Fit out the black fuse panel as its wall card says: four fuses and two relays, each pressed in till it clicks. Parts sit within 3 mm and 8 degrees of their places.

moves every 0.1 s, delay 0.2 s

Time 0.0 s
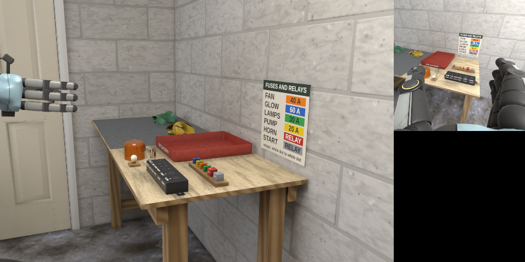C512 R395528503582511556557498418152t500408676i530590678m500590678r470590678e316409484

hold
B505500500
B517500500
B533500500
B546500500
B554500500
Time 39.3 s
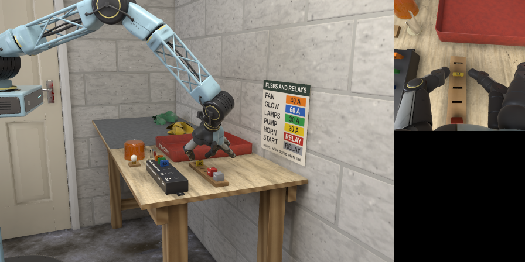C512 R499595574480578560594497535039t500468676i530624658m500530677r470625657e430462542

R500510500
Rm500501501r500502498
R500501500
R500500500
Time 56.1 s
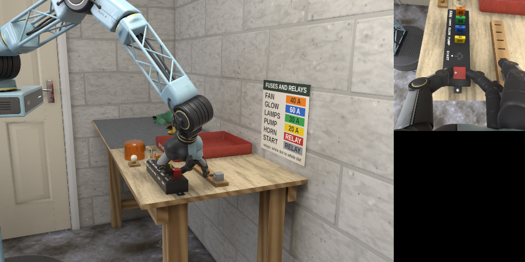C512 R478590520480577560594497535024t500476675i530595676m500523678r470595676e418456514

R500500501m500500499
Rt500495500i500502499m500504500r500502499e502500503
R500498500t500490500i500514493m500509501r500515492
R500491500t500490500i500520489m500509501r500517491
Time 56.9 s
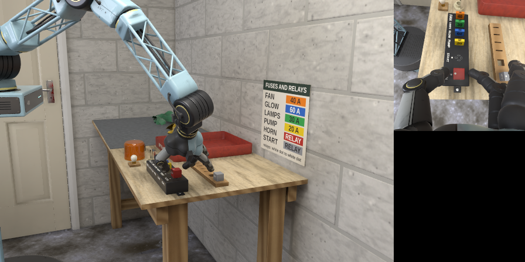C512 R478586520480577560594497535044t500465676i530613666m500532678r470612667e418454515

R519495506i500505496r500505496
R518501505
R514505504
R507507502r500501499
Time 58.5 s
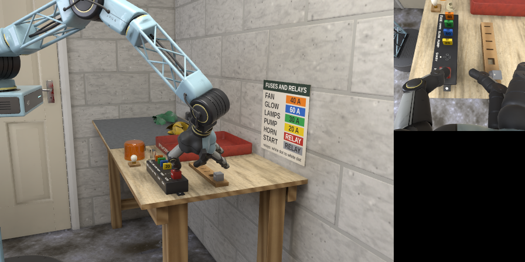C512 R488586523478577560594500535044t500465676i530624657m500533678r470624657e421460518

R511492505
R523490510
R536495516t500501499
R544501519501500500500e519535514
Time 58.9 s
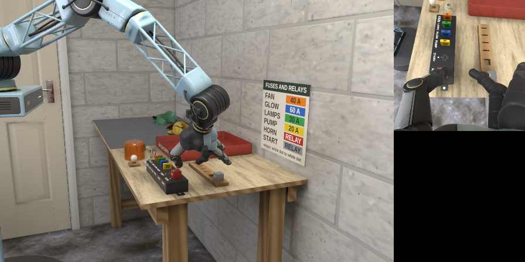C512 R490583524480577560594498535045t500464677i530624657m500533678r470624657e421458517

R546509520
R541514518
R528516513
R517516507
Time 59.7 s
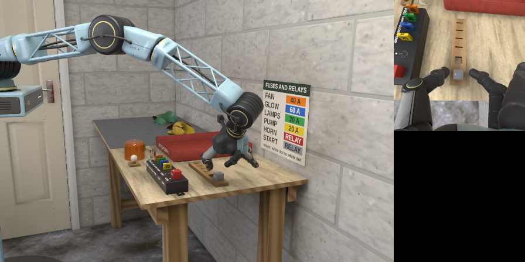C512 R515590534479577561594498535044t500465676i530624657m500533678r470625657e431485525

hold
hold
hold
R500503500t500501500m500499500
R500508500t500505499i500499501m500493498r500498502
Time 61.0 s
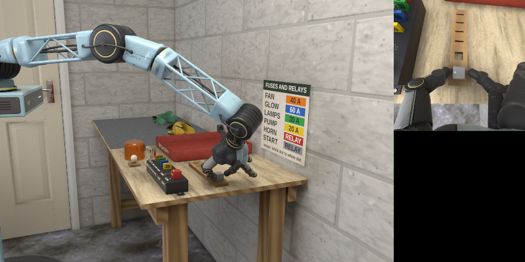C512 R515598534479577561594497535039t500468676i530625657m500530678r470619662e432491524

Rt500503500m500498500r500506495
Rt500506500m500495500
hold
Rt500506500m500495500
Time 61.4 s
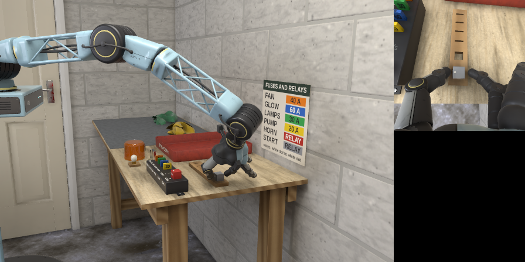C512 R515598534480577561594497535036t500470676i530623658m500529678r470622660e432491524

Rt500506500m500495500
Rt500506500m500495500
Rt500503500m500495500
Rt500503498i500501499m500495498
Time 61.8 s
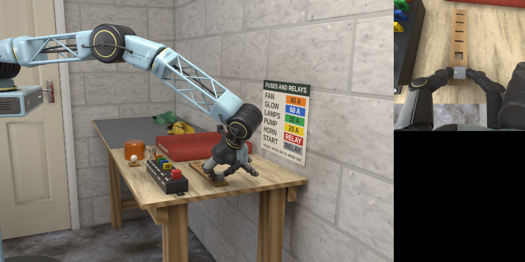C512 R515598534480577561594497535025t500476676i530623658m500524678r470625657e432491524

Rt500506497i500498502m500490496r500496503
Rt500509497i500493506m500486495r500492507
Rt500509497i500491508m500487496r500492507
Ri500490508m500487496r500492506
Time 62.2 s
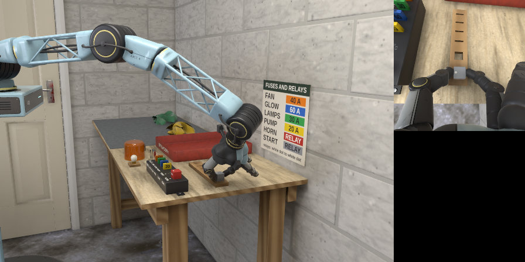C512 R515598534480577561594497535023t500476676i530621661m500523678r470621660e432491524

Ri500492506r500492506
R500497500i500493505r500492505
R500494500i500496503r500492505
R499486500r500492505
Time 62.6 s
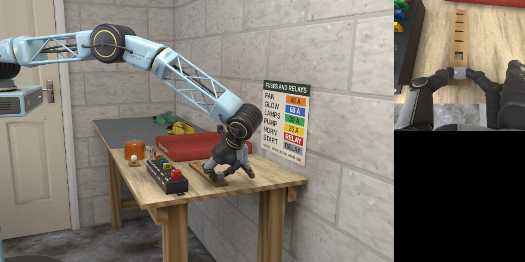C512 R515598534480577561594497535023t500476676i530610669m500523678r470611668e432490524

R497478500r500492505
R489471499
R478468499
R465471498
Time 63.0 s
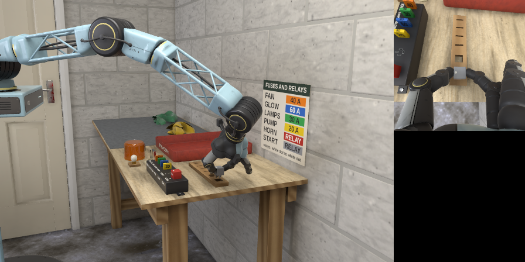C512 R513590534480577561594497535023t500476676i530608670m500523678r470602673e431482524

R456477498
R451486497e481450499
R450493497
R452498498
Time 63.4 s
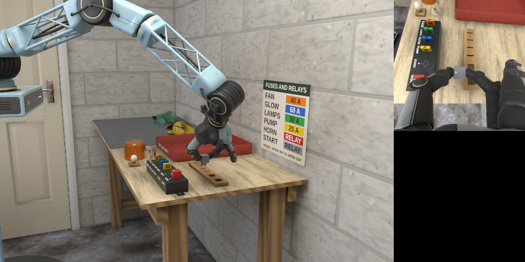C512 R496581533481577561594497534023t500476676i530608670m500523678r470601674e423458523

R456500498
R464504497
R474507498
R484510499
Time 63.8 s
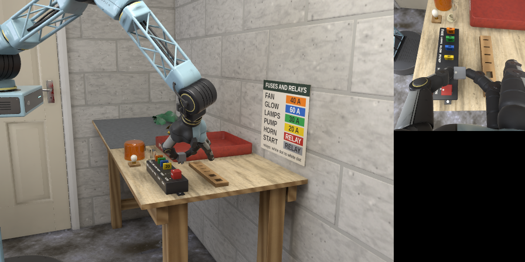C512 R478581532480577561594497534023t500476676i530608670m500523678r470601674e416446521

R492512500
R497510500
R500506500
R500502499
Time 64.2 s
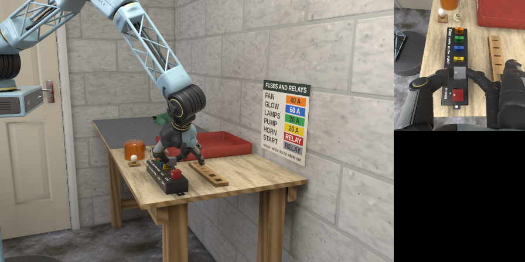C512 R473585532480577561594497535023t500476676i530608670m500523678r470601674e416447520

hold
R500500500
hold
hold
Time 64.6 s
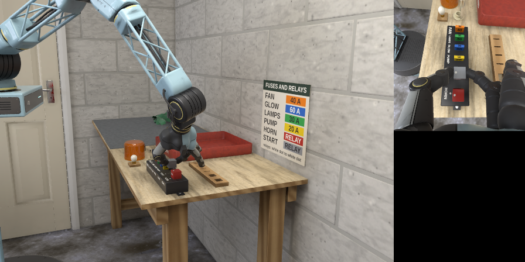C512 R473586532480577561594497535023t500476676i530608670m500523678r470601674e416447519

R499502500t500515495i500502498m500477491r500502499
R498505500500501500500t500524489m500464482r500502498
R498506500t500528488i500502499m500460479r500501499
R499506500t500528487i500503498m500459478r500499500
R500505500i500503498r500496502
R500506500t500527488r500495502
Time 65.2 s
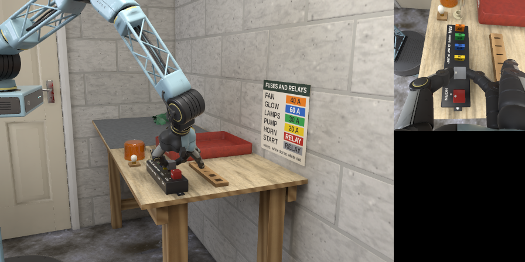C512 R473587532480577561594497534021t500478675i530605672m500522677r470602673e416448519

R500507500
R500508500r500496502
R500507500
hold
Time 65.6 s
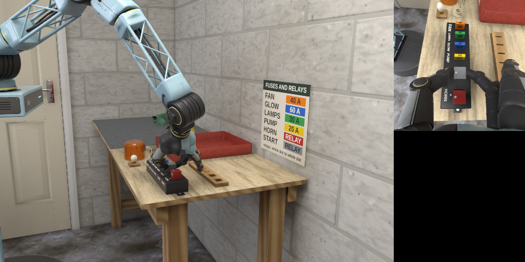C512 R473590532480577561594497534021t500478675i530605672m500522677r470597675e417449519

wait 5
R500502500t500514495i500501499m500478492
R500501500t500499500i500501500m500499500
Ri500501500m500501500
R499500501
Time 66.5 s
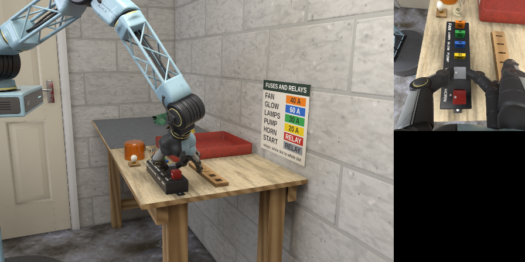C512 R473590532480577561594497534022t500478675i530604673m500522678r470595677e417450518

Rt500500499
Rt500499500i500501499m500500499r500502499
R500500500t500494500i500503498m500504500r500504498
R500498500t500489500i500512492m500509500r500516491
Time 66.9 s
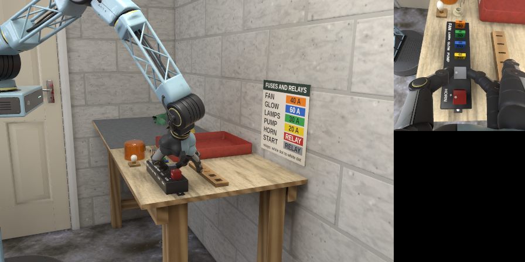C512 R473590532480577561594497534026t500476675i530605672m500525678r470595677e417450518

R501490500t500489500i500511492m500509500r500519489
R502483500t500493500i500516488m500505500r500518488
R505481501m500501500r500515489
R509484503i500509493r500511492
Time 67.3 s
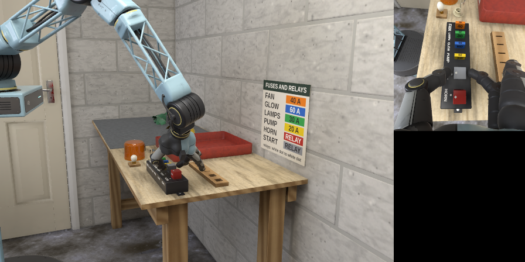C512 R473588532480577561594497534043t500466675i530610669m500533678r470611668e416447519

R515489505i500505496r500507494
R519495506i500505496r500503497
R518501505r500502498e509511507
R514504504r500503497
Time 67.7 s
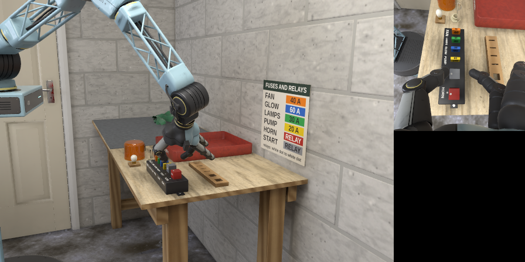C512 R477582533480577561594497534045t500465675i530620661m500533678r470623658e416446520

R507508503r500503497
R502510501i500501499r500505496
R500511500r500503497
R500512499t500500501
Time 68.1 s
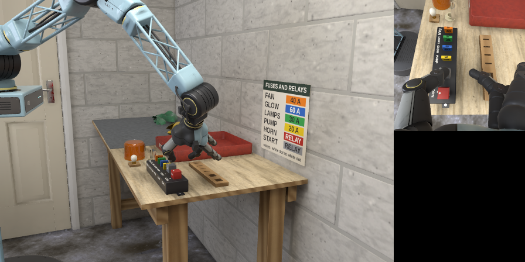C512 R483584535480577561594497534045t500465675i530624657m500533678r470620661e419451522

R499516500r500505496
R499518501r500505496
hold
R500515501t500498502
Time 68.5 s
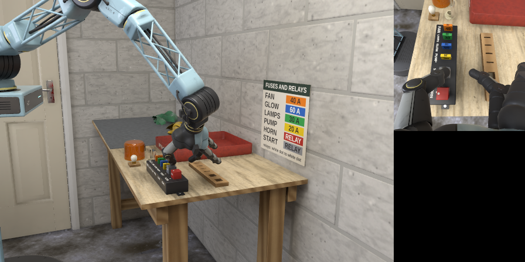C512 R483586534479576561594499534043t500466675i530625657m500533678r470621660e421453522

hold
Rt500497502
R500513501t500494503m500503501
R500507501t500489503m500506501
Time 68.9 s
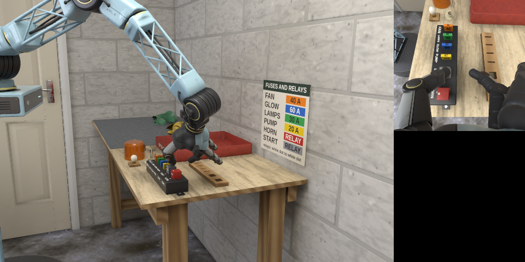C512 R483586534477576561594501534043t500467675i530625657m500533678r470625657e421454523

R500499501t500484502m500509500
R499495501t500479502m500511500
R498491500t500479501
R499485499t500493500
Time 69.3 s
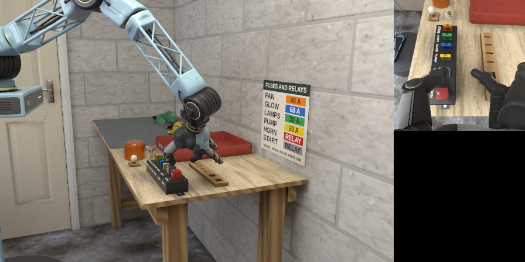C512 R483586535478577561594500534057t500459677i530625657m500539678r470625657e420453523

R501480499t500502499
R505474497t500506499
R508470494
R511468490
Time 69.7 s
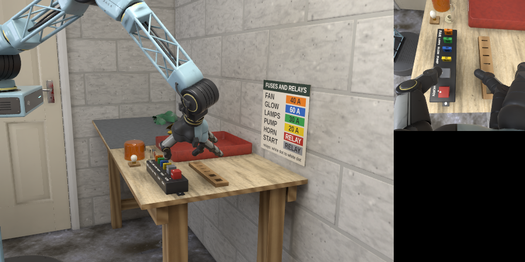C512 R483579534480577561594497534074t500448677i530625657m500546678r470625657e418448522

R513469489
R513473490
R512478491
R509484493
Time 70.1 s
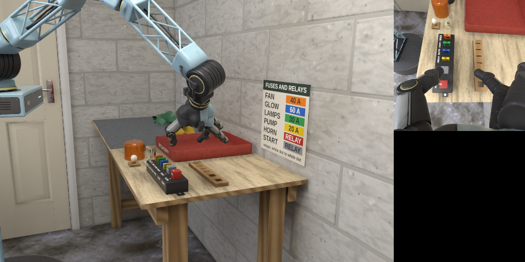C512 R488565530480577561594497534071t500451676i530625657m500546678r470625657e415444522

R506488495
R504494497
R502497499
hold
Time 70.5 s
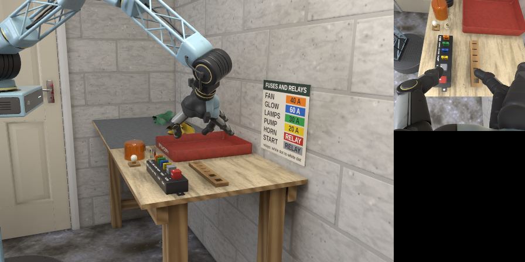C512 R491559528480577561594497534071t500451676i530625657m500546678r470625657e415444522

hold
hold
hold
hold
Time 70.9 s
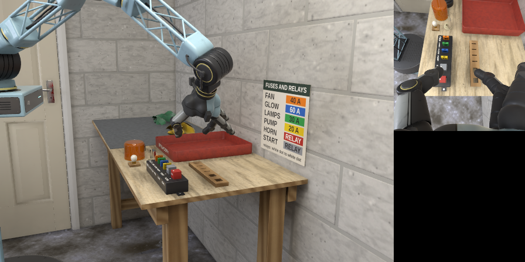C512 R492559528480577561594497534071t500451676i530625657m500546678r470625657e415444522

hold
hold
hold
hold
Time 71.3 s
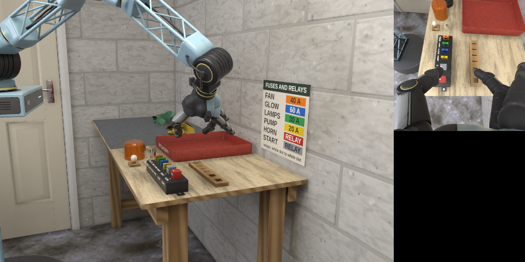C512 R492559528480577561594497534071t500451676i530625657m500546678r470625657e415444522

done
